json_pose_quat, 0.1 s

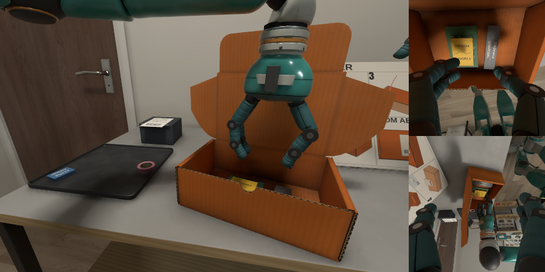R 506 -267 271, -1 50 -87, -100 -1 1, 126, tips 0 -75 146, 12 74 147, -12 74 147. L 474 -38 108, 1 3 -100, -35 -94 -3, 53, tips 0 36 146, 12 -35 147, -12 -35 147. Base. Head 10 19. Camera 195 15 228, 93 16 -32, 17 -99 0
{"right": {"position": [0.506, -0.267, 0.271], "rotation": [0.181, -0.685, 0.680, 0.187], "gripper": 0.126, "thumb": [0.000, -0.075, 0.146], "index": [0.012, 0.074, 0.147], "middle": [-0.012, 0.074, 0.147]}, "left": {"position": [0.474, -0.038, 0.108], "rotation": [0.014, -0.984, 0.177, -0.002], "gripper": 0.053, "thumb": [0.000, 0.036, 0.146], "index": [0.012, -0.035, 0.147], "middle": [-0.012, -0.035, 0.147]}, "base": [0.000, 0.000, 0.000], "head": [0.171, 0.330]}

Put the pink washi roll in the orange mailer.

{"right": {"rotation": [0.180, -0.686, 0.680, 0.186], "index": [0.012, 0.074, 0.146]}, "left": {"position": [0.485, 0.013, 0.113], "rotation": [0.012, -0.972, 0.233, 0.002], "gripper": 0.055}}
